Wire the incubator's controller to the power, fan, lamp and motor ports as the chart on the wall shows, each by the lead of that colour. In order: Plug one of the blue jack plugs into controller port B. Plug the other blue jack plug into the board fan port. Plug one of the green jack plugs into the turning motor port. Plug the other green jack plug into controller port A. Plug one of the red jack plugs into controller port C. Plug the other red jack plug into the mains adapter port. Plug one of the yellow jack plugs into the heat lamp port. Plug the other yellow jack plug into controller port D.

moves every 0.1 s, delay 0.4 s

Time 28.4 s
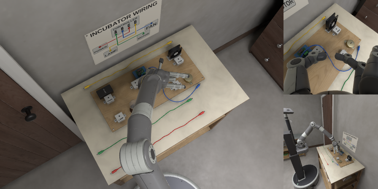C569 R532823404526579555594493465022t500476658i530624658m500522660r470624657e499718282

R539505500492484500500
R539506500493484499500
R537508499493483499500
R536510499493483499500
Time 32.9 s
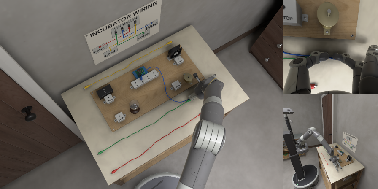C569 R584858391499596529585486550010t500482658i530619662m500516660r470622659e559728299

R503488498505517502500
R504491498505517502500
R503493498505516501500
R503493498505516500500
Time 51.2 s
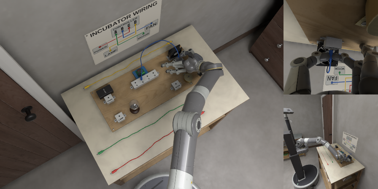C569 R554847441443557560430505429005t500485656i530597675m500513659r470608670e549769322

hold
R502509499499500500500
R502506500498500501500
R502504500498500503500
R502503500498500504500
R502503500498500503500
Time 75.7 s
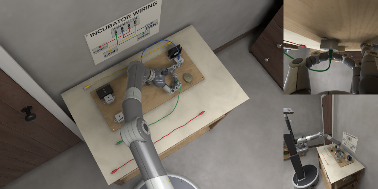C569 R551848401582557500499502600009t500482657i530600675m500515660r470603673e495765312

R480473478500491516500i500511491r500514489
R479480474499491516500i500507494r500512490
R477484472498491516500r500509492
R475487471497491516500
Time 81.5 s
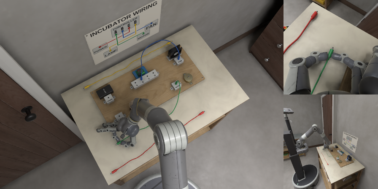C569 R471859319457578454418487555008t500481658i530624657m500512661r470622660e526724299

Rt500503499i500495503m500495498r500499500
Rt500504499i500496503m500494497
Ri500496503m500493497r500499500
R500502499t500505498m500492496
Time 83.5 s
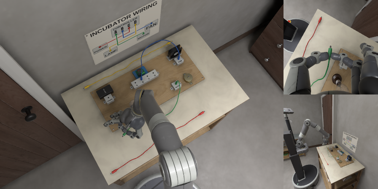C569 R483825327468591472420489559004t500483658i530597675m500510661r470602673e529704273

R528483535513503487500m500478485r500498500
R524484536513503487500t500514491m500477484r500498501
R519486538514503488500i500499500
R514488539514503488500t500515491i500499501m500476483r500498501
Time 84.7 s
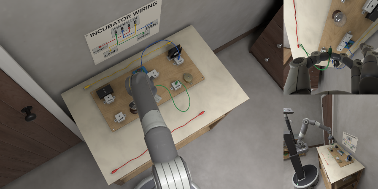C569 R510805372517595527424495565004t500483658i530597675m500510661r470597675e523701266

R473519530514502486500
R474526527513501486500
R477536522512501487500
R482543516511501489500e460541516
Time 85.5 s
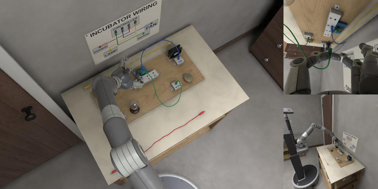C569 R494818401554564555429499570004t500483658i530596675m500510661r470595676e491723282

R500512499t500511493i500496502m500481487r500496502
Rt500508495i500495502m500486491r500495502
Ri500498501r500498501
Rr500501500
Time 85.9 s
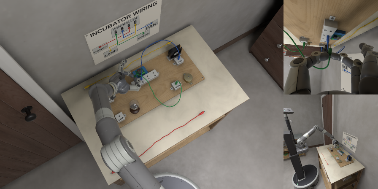C569 R491832403557557559429500570004t500483658i530596675m500510661r470595676e482735287

Ri500502500r500502499
hold
R500501500
R500505500500500499500
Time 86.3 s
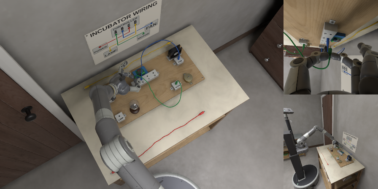C569 R491834402557557559428499570004t500483658i530592677m500510661r470593677e481736287

R500510501
R499512501499500499500
R500511500498500498500
R500510500
R499509500
R500508500
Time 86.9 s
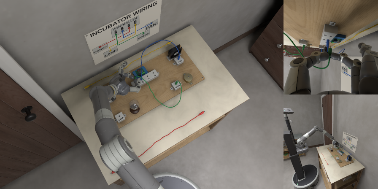C569 R491837403557557559428500570004t500483658i530594677m500510661r470593677e480738288

R500507500499500499500
R500505500
R500504500500500500500
R500503500
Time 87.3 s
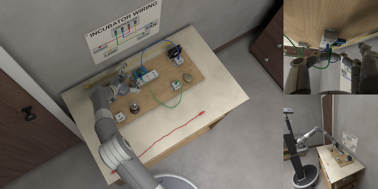C569 R491841403559557558429503570004t500483658i530594677m500510661r470593677e479742289

R500503500
R500502500
R500502499
R500503499i500501499r500501500
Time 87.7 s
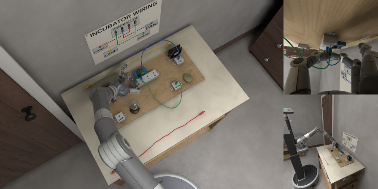C569 R491844403559557557429504570004t500483658i530594677m500510661r470593677e478744290

R500504500t500509495m500484490
R500505500t500511494m500482488
R500506500t500512493m500479486
R500506499500500500500t500514491m500477484
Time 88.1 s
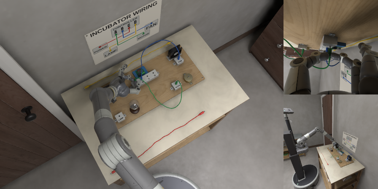C569 R491844403559557557429503570004t500483658i530594677m500510661r470593677e478744290

R500506499t500516490m500475482
R500507500m500474481
R500508500
R500509500
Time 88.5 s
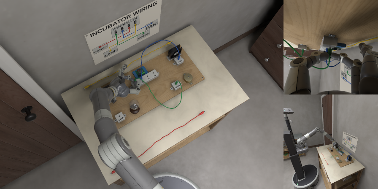C569 R491845403559557558429503570004t500483659i530595676m500510661r470594676e477745291

R500508499
R500507499
hold
R500505500
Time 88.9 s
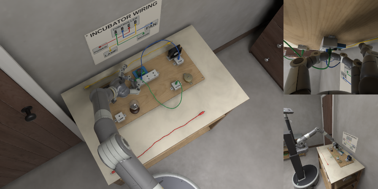C569 R491846403559556558429503570004t500483659i530595676m500510661r470594676e477745291

hold
Rt500517489m500475483
hold
Rt500513492m500481488
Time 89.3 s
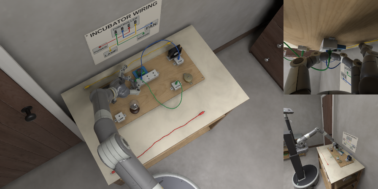C569 R491847403559556558429503570004t500483659i530595676m500510660r470594676e477746291

R500503500500500500500t500505497m500493496
R500501500t500499500m500501500
Rt500498500m500502500
R500500501t500496500m500504500
R502499502t500495500m500505500
R504498502t500493500i500515492m500509500r500515492
R505498502t500496499i500517491r500520489
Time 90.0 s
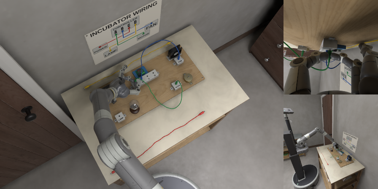C569 R491847402559556558429503570004t500482659i530595676m500510660r470594676e477746291

R504498502t500499499i500517490r500523485
R503498501t500502499i500516489r500516489
Ri500513490r500510492
Rr500506495
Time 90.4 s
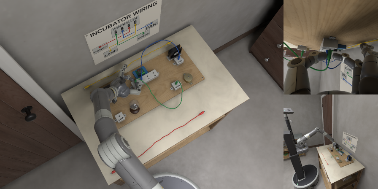C569 R492847403559556558429503570017t500476659i530602673m500517660r470602673e477746291

Ri500503497
Rt500504500i500503497m500495500r500502498
Rt500505500
Rm500495500
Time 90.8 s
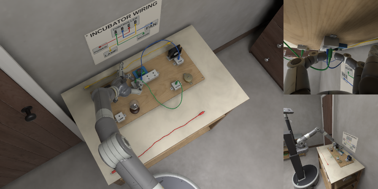C569 R493846404559556558429503570019t500477658i530622660m500520660r470622659e478745291

Rt500504500m500495499
Rt500503500m500495500
Rt500501499i500503497m500496498
Rt500506495i500500499m500487492r500495505
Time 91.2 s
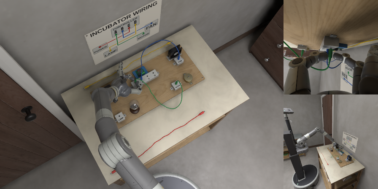C569 R493846404559556558429503570012t500481658i530621660m500516660r470624657e478745291

Rt500512492i500497503m500479486r500493506
Rt500514492i500494505m500478485r500493506
R500501500t500514492i500494505m500477485r500490508
R500502500i500493505m500477486r500494505
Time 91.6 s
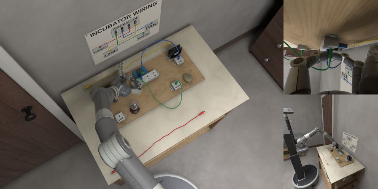C569 R493846404559556558429503570008t500482658i530621661m500513660r470624657e478745291

R500503500i500494504r500495503
R500504499i500496503
R500505499i500495503r500497502
Ri500496502r500494504
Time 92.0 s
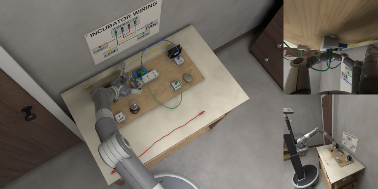C569 R493846404559556558429503570005t500484656i530615666m500512659r470614666e478745291

R500506500i500499501
R500507500i500497502r500497501
R500508499
R500509499t500513493i500499500r500499500
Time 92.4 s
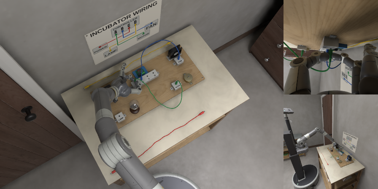C569 R493846404559556558429503570005t500484656i530608670m500512659r470608670e478745291

R501510500500500499500i500501499r500495502
Ri500499500r500494503
R500506501i500496502r500494503
hold
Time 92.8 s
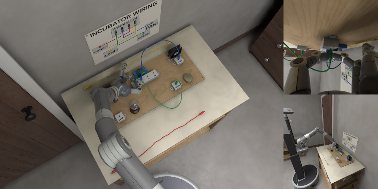C569 R493847404559556558429503570005t500484656i530604673m500512659r470603673e478746291

R501507501i500496502r500497501
R503507500
hold
R502506501i500497501
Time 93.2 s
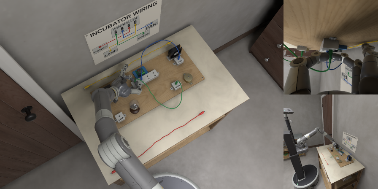C569 R493848404559556558429503570005t500484656i530602673m500512659r470598675e477747292

hold
Ri500496501
Ri500496502
hold
R501506501t500510495i500498501m500482490
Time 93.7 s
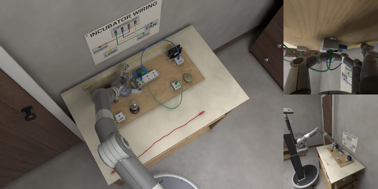C569 R493848404559556558429503570005t500484656i530599674m500512659r470595676e477747291

R501504500t500503498i500499500m500493497
R500502500500500499500t500499500i500500499m500500501
R500502500t500498500m500502500
R500500499t500497500i500501500m500503500
R498491497500500500500t500496500i500500501m500504499
R495478494t500491501i500509496m500510500r500514493
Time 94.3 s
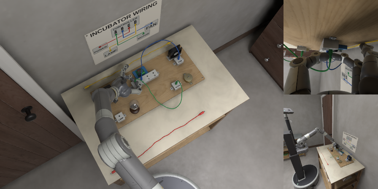C569 R493848404559556558429502570006t500483656i530597675m500512659r470595676e477746291

R493465489500501501500t500494501i500517490r500520489
R496457487499502501500i500519487m500506501r500522486
R508454487499504502500i500516489r500516489
R521455487499505503500t500499501i500511491r500511492
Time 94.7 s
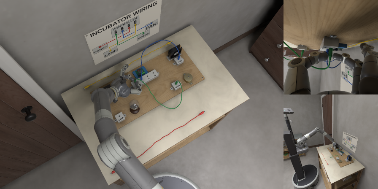C569 R493845403559555558429502570014t500479656i530598675m500516659r470595676e477745290

R533461486498506504500r500506495
R541469484498506505500i500502498
R546477482498506504500i500503497r500503498
R549482481498506504500i500503497e531473488
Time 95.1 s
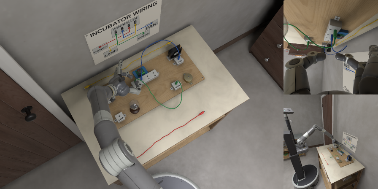C569 R493826397560557556431501572026t500474657i530620661m500524660r470620661e481733283

R548488481499506505500i500505496r500502498e531476489
R550491480499506504500
R550494480498506504500i500505496
R550497480498506504500i500504496
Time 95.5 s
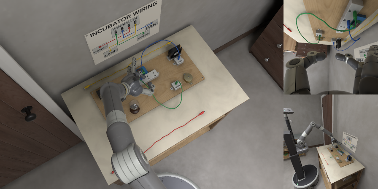C569 R512814390560563550437498578027t500474658i530620661m500524660r470623659e493718277

R551500480499506504500i500502498
R550503480499505505500
R549506480499505505500
R550509480499506504500
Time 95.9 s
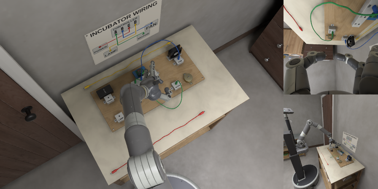C569 R533810381559568544444496583027t500474658i530623659m500524660r470625657e505708271

R548513480500506504500
R547517481500505505500
R544524482499505505500
R539532484500505505500
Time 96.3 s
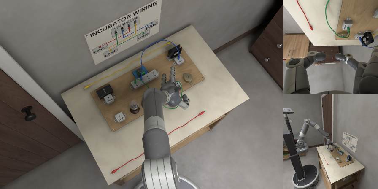C569 R555812371557572539451493587027t500474658i530624657m500524660r470624657e516703267

R530540488500504504500
R521543491500503503500
R512542495500503502500
R505537498500502502500
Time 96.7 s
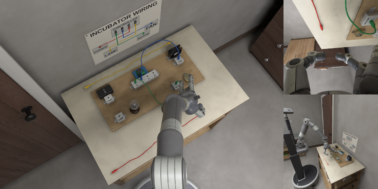C569 R575822363555576534459490591027t500474658i530624657m500524660r470624657e522702267

R501528499
R500520499
R499511500
hold
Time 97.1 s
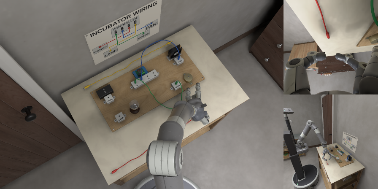C569 R583840360553579531464488593027t500474658i530624657m500524660r470624657e520709280

R500500500
hold
R500501500
R500507500
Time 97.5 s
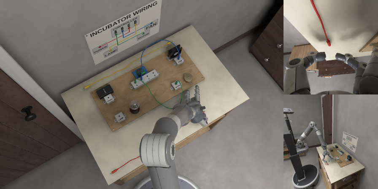C569 R584848360553579531464488593027t500474658i530624657m500524660r470624657e515715287

R499514500
R499518501
R500518500500500501500
R500515500
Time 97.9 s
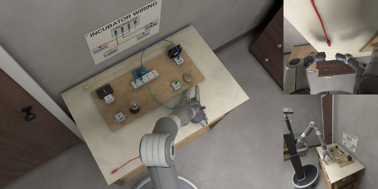C569 R584848359553579531464488593027t500474658i530625657m500524660r470624657e514715287

R500512500
R499509500
R500506500
R500503500
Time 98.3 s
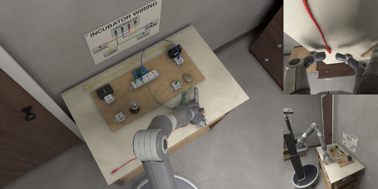C569 R584856359552580530465488593027t500474658i530624657m500524660r470624657e509721292

hold
hold
Rt500504501m500495500
hold
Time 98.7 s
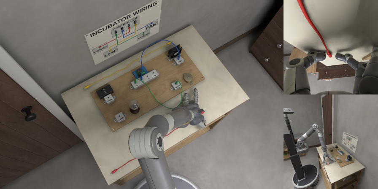C569 R584859359552579531464488593026t500475657i530624657m500524660r470624657e506726294

Rm500495500
Rt500503501m500495500
Rm500495500
Rt500502501m500495500
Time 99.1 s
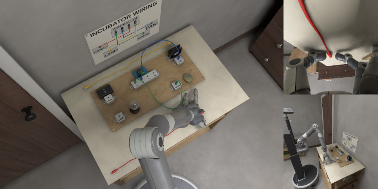C569 R584859359552580530464488593022t500476657i530624657m500522660r470624657e506726294

Rt500503501m500495500
Rt500503501m500495500
Rt500504501m500495500
Rt500504500m500495500
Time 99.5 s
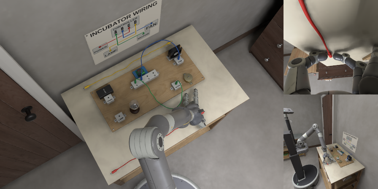C569 R584859359552580530464488593013t500479657i530624657m500516660r470624657e506726294

Rt500501499m500496498
Rt500506496i500495505m500487491r500495505
Rt500512493i500493506m500479485r500493506
Rt500514492i500493506m500477483r500493506
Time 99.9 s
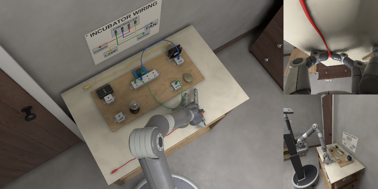C569 R584859359552580530464488593006t500482658i530624657m500511660r470624657e506726294

Rt500515492i500492506m500475483r500492506
Ri500492506r500492506
Ri500492506r500492506
Ri500492506r500492505
